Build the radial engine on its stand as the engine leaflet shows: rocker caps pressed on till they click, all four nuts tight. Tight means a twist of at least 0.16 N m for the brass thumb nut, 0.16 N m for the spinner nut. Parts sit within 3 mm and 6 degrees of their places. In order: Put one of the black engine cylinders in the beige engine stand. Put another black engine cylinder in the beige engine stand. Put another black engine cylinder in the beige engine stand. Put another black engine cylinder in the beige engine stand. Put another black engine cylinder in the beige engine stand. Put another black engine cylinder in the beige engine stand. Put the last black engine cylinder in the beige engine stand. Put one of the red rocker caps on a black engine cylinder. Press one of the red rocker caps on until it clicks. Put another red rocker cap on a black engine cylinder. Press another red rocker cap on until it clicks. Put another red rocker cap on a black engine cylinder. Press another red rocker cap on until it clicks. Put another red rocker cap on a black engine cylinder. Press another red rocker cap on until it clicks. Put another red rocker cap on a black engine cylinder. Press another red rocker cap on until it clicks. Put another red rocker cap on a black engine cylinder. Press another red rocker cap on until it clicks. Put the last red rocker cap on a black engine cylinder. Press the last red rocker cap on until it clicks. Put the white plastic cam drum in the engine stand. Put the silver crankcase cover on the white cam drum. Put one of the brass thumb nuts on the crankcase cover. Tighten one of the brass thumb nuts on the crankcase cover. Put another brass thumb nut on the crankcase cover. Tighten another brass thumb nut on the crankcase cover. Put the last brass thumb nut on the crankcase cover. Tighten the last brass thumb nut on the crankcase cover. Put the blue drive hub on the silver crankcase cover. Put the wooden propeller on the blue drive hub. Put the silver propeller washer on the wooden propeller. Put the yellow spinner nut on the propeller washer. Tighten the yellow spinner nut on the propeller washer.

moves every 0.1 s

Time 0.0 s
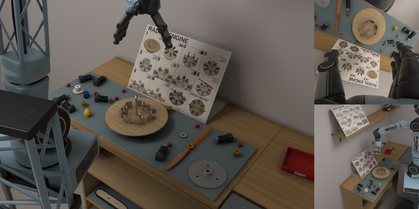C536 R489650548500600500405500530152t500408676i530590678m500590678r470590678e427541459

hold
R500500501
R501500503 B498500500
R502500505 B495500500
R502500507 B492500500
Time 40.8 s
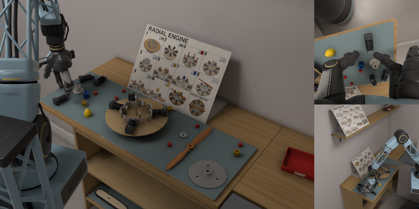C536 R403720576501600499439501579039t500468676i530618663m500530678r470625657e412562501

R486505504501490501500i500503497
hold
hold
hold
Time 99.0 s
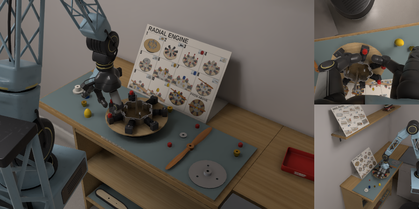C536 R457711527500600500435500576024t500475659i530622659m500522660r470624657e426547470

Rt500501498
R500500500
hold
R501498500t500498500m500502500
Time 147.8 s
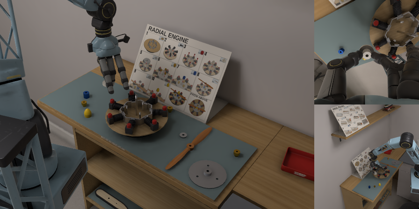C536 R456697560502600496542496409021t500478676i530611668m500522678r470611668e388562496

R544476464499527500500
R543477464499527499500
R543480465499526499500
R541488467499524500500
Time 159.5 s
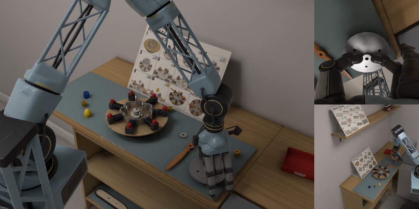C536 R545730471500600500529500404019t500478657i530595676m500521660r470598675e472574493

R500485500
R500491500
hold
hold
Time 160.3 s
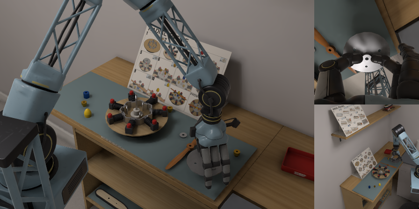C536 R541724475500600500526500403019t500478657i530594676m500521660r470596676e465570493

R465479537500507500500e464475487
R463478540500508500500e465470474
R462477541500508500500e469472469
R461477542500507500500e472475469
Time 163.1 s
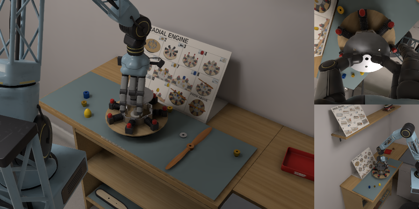C536 R482704538499600499485499401019t500478657i530594676m500521660r470596676e422553484

R500521499
R500522500
R500523500
R500523500
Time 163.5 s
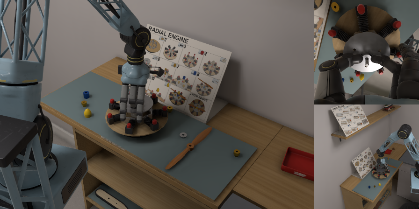C536 R482713538499600499485499401019t500478657i530594676m500521660r470596676e425556491

R500517499
R500510500
R500504500
hold
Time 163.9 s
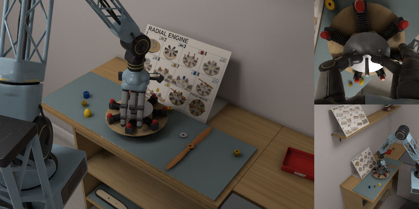C536 R482718538499600499485499401019t500479657i530594676m500521659r470596676e426559495

hold
Rt500504498m500491496r500499500
R500499500t500501499m500498499r500499500
Rt500499500m500500501r500501500
Rm500501500r500501500
Rt500499500
Rt500499500m500501500
R500499500t500496500m500503499
R500496500t500491500i500513494m500508499r500512494
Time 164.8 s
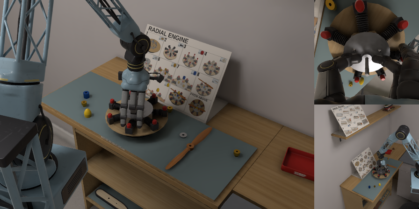C536 R482718538499600499485499401026t500475657i530595676m500524660r470596676e426559495

R500487500i500517491m500507500r500517490
R500477500t500495500i500517490m500504500r500516490
R500464500i500514490r500513491
R500456500t500500501i500514490r500513490
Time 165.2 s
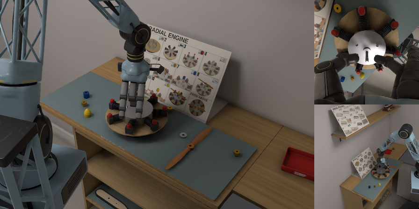C536 R482706538499600500485500401038t500469657i530615665m500529660r470617664e423555488

R500461499500500500500i500511491
R500472499500500499500r500505495
R500485500i500503497r500503497
Rm500500501r500504497
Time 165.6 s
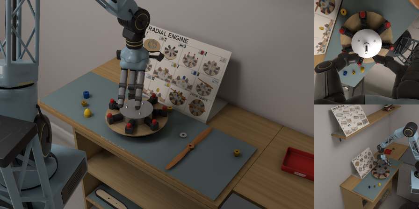C536 R482696538500600500485500401037t500469658i530624657m500529660r470621661e420550478

hold
Rr500503497
hold
Rt500493507m500507506
Rt500475518m500526517
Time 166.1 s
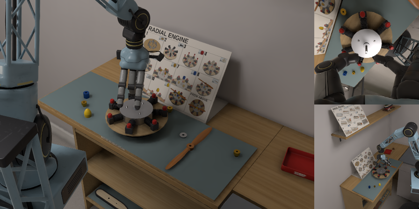C536 R482696538500600500485500401040t500468660i530624657m500531662r470624657e420550478

Rt500452519m500547518
Rt500451511m500551510
hold
Rt500483498m500515498
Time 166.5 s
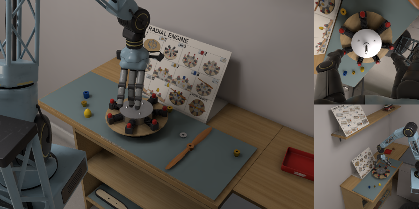C536 R482696538500600500485500401146t500417678i530624657m500587679r470624657e420550478

Rt500490498
Rt500494498
R499500501500498500500t500499499m500499500
R491501505500491500500t500505500m500495500
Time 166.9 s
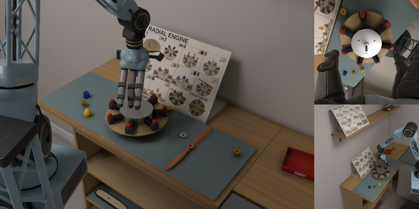C536 R482696538500600500486500401152t500409676i530624657m500590678r470624657e420550478

R482502510500483500500t500508500m500492500
R475504513499477500500t500510499m500490499
R472504514499474500500t500510499m500490499
R471504515499473500500t500508499m500490499
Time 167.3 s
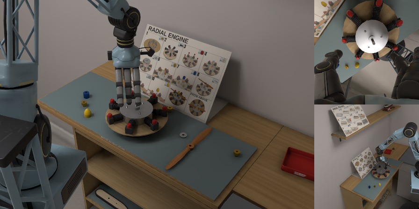C536 R472698543500600499517499401134t500420676i530624657m500578678r470624657e418550478

R471504515499473500500t500507500m500490500
R471504515498473500500t500506500m500490500
R472504515498473499500t500507500m500489500
R471504515498473498500t500507499m500489500
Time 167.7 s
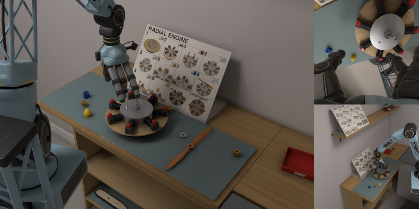C536 R460699549502600497554496416114t500428676i530624657m500565678r470624657e416550480

R471504515498473498500t500508499m500489500
R471505515498472499500t500508500m500489500
R472505515499473500500t500508500m500489500
R471504515500473501500t500509500m500488500
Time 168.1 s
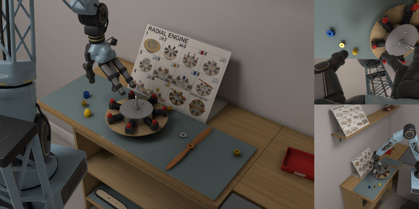C536 R448701556506600496583492445092t500436676i530624657m500552678r470624657e413551482

R471503514501473501500t500509500m500488500
R471505514501473500500t500509500m500488500
R471508514500473500500t500509500m500489500
R472513515500473500500t500509500m500489500
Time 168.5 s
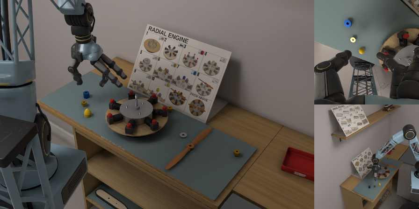C536 R436704562507600499598493483068t500446676i530624657m500537678r470624657e411552484

R474518514500475501500t500510500m500489500
R478525511500479501500t500511500m500495500
R484530508500484501500t500512500m500496500
R490531504501491500500t500512500m500498500
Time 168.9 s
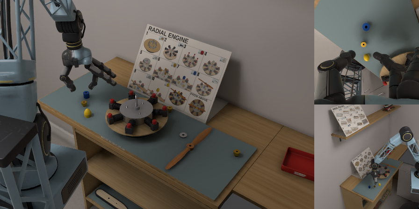C536 R426714567507600500599493514047t500458676i530624657m500529678r470624657e410557493

R496526501501497500500t500512500
R499515499t500501500m500497500
Rt500504499i500497503m500491498r500497503
Rt500502500i500501500m500500501r500501500
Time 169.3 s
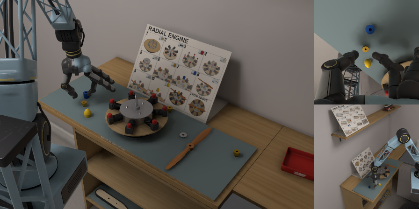C536 R425721567507600501598493517036t500465676i530624657m500524678r470624657e409560498

R500499500t500505500m500502501
R500502501t500504500r500501499
R500511500t500503500m500502500
R500521499500499500500t500501500m500497500
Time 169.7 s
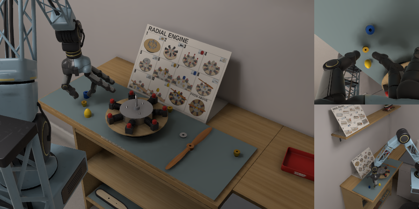C536 R425722567507600501598493517033t500470676i530625657m500526678r470624658e409561499

R500525499t500504500m500494500
R501522500t500505500
R501513500m500494500
Rt500505500m500494500
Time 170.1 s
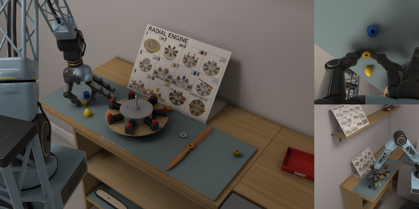C536 R425731567507600501598493518023t500474676i530625657m500520678r470623658e409565505

Rt500505500m500494499
Rt500501500m500497499
Rt500504498i500497502m500491496r500500499
Rt500508497i500493506m500485494r500496503
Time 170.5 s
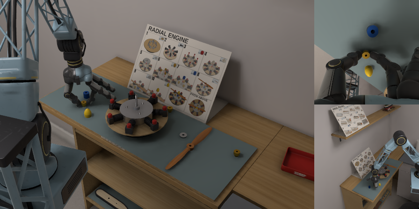C536 R425731567507600501598493518019t500475676i530624657m500518678r470622659e409565505

Rt500511496i500493506m500482493r500493506
Rt500511496i500492506r500493506
R500499500t500512496i500492506r500494504
R500496500i500492506r500495503
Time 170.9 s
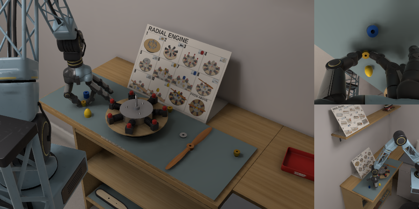C536 R425731567507600501598493518017t500476676i530615665m500516678r470612667e409565505

R500492500i500492505r500495503
R500485499i500492505r500493504
R500480499i500492505r500492504e504490485
R500478500i500492505r500493504
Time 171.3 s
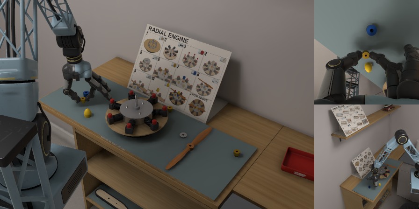C536 R425726567507600501598493518017t500476675i530605671m500516678r470604672e410562501

R501482500i500492504r500494503
R500489501i500496502r500494503
Ri500497501r500496502
R500500500i500497501r500496501
